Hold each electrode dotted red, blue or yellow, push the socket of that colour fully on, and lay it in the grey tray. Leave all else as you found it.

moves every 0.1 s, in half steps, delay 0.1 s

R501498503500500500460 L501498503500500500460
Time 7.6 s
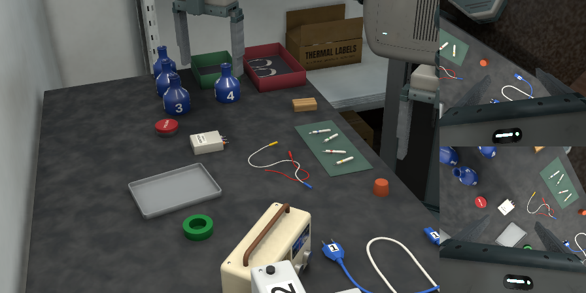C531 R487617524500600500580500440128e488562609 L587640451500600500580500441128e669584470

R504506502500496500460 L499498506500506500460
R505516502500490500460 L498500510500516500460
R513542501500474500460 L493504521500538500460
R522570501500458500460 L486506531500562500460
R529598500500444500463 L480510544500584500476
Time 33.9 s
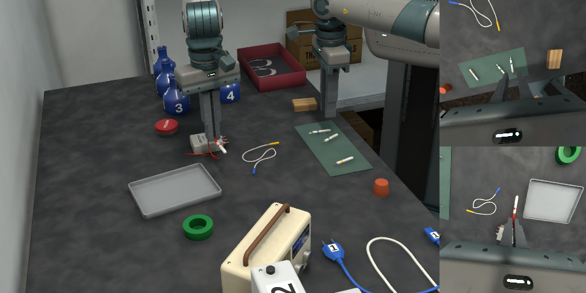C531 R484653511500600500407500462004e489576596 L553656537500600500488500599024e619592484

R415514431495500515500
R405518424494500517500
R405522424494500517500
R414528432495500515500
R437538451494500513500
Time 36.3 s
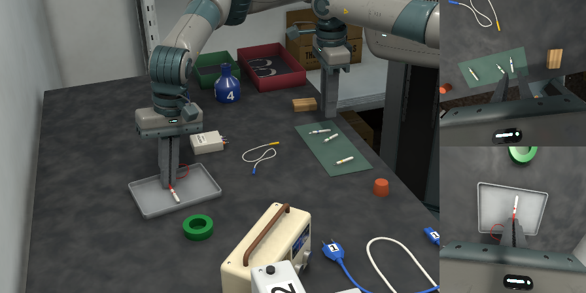C531 R459667491487599495408486463004e500593574 L553656537500600500488500599024e619591484

L498514499
R502496501 L494528499
R500492500 L492540498500498500500
R499476502 L489548499
R504460502500500500506 L491550500
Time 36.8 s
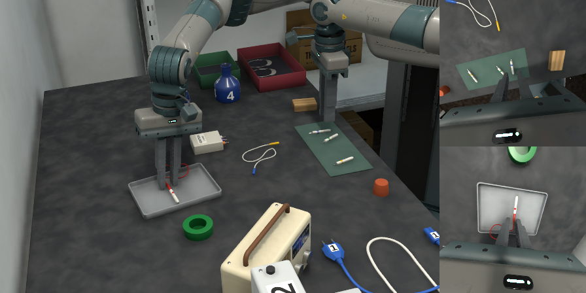C531 R459667491487599495408486463016e501594573 L552660537500600500488500599024e619594484

R519448506500506500500 L494544499
R542444515499512497500 L497534501
R572456524500522496500 L500522500
R599470534500530491500e474446547 L502514501
R620484540501538489500e477452546
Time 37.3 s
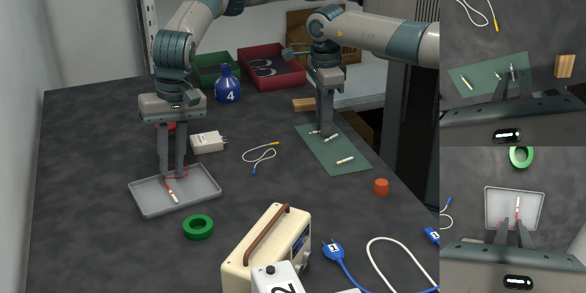C531 R464659492488599496406487468022e499587577 L551668537501600500487500599024e617600484

R632492543501542487500e481456542 L503502499499500502476
R637496543501544487500
R637496543501544487500 L502502501500500500500
R632498543501542487500
R624496541503540488500
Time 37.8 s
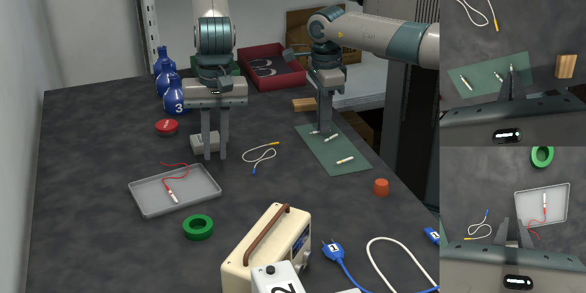C531 R488657500493600498400493495022e495577586 L551668536500600500487500599006e618600484

R601498533503532488500
R575498523502524490500
R544500514
hold
hold
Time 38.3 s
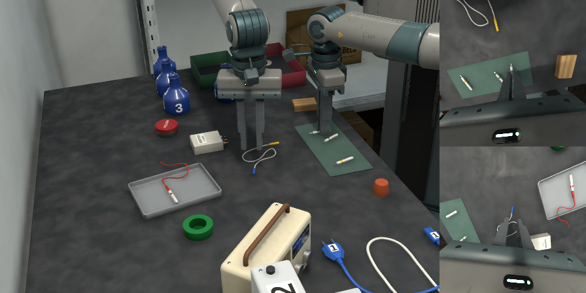C531 R507657506499600500401499515022e494573589 L551668536500600500487500599006e617600484

hold
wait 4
R500498500
hold
hold
hold
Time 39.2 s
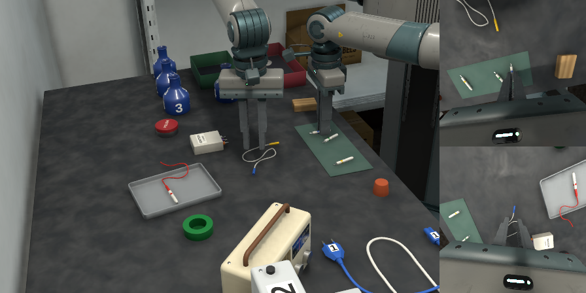C531 R507657506500600500401500516022e494573589 L551668537500600500487500599006e617600484

R501504498 L502492501
R502512496 L502480501502498501500
R500528491499502502500 L497464497509496504500
R501540487499504502500 L493452490520492509500
R500548485 L482450481539484516500
R500550485e510526474 L474454471557478519500e586552451
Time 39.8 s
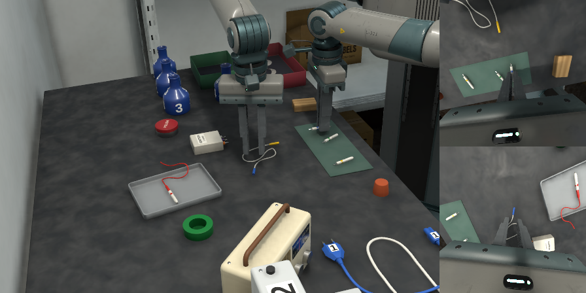C531 R507660505500600500401500517022e494575588 L550664536498600504485496599006e619599483

R501544489500502500500e507524479 L461458465571474523500e594578453
R502534495e505520485 L455458460579474525500e588594461
R501520498e502516490 L447458458580474523500
R501512503e502512492 L444460459576474521500
Re501510494 L450466464563480516500
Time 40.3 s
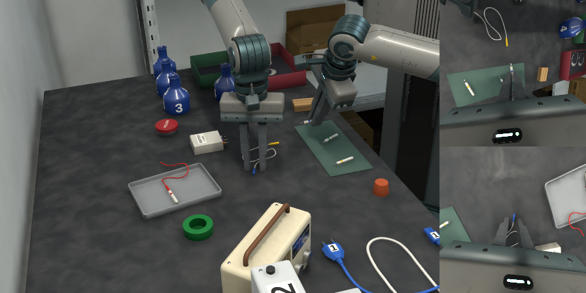C531 R507669503500600500402500518022e495579585 L543656529481587545474451583006e636612475

R501502503500500500478 L463474474545486512500
L476484485527492508500
hold
hold
hold
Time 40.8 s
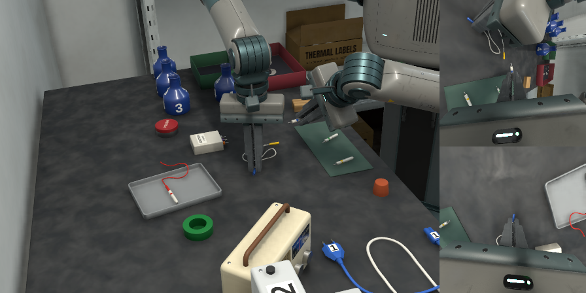C531 R507669503500600500402500518005e495579585 L535651524469567567472426561006e640624475

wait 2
R501492503
R501480503500498500500
R502464505497488501500
R505454509492472498500
R507456514486450498500 L503498503
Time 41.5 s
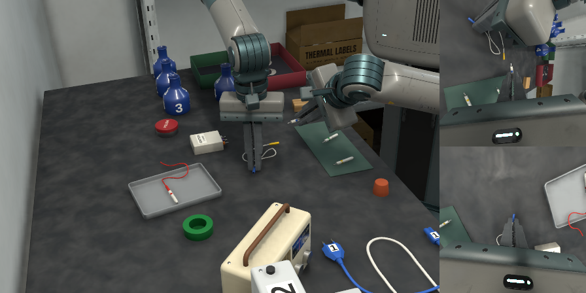C531 R507667503500600500401500517004e495578585 L535651524469567567472426561006e640624475

R511466520480430495500 L501498507
R512476523475414497500 L495498515
R513480524472406498500 L492498523
R513480526471404502500 L490498526
R513480526469404506500e460522574 L491500524
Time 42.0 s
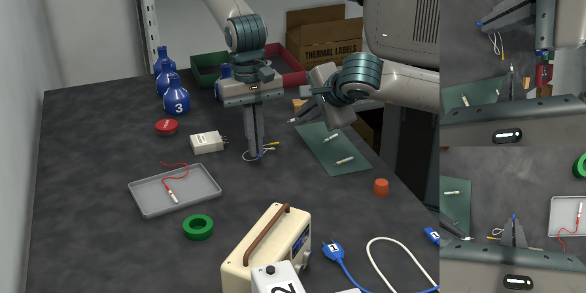C531 R508661506504599487404500471004e488578597 L535651526469567567472426561006e639624475

R515480525467406509500 L494500517500500500500
R514480526466406513500
R515480525464408517500
R513480526463408518500
R513478526461408522500
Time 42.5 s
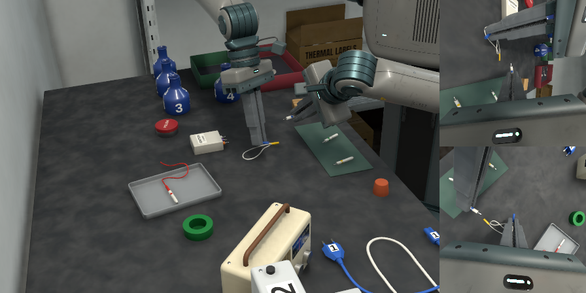C531 R511657511512595470442482420004e480582613 L533651529469567567472426561006e637624476

R514478526461410524500e476534572
R514478526458412529500e479534570
R514480526458416529500e482534569
R517482525461424528500e485532561
R520482523466436526500e489524552
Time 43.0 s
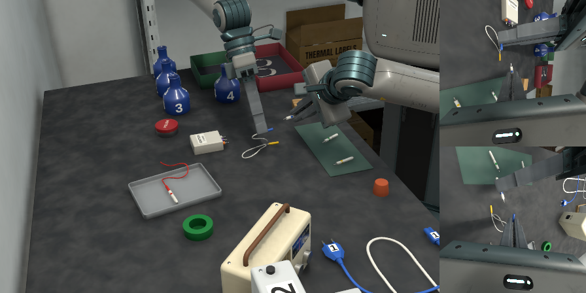C531 R513653517520586453508451413004e474590631 L533651529469567567472426561006e637624476

R526488521476456518500
R529492518486476511500
R526494514
R522496510497496501500
hold
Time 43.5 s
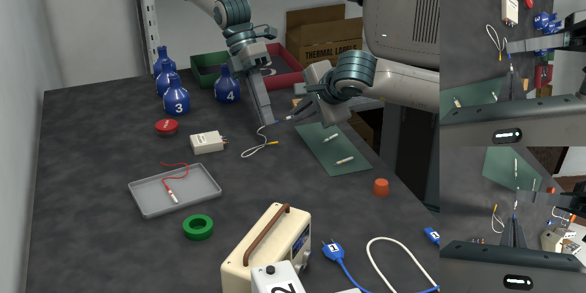C531 R517651520524582447533442426004e473592636 L533651529469567567472426561006e637625476

R509498504500498500500
hold
hold
hold
hold
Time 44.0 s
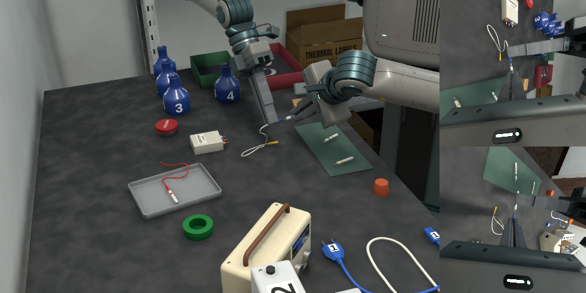C531 R519651521525581447534442426004e473592636 L533651529469567567472426561006e637625476

hold
hold
hold
hold
hold
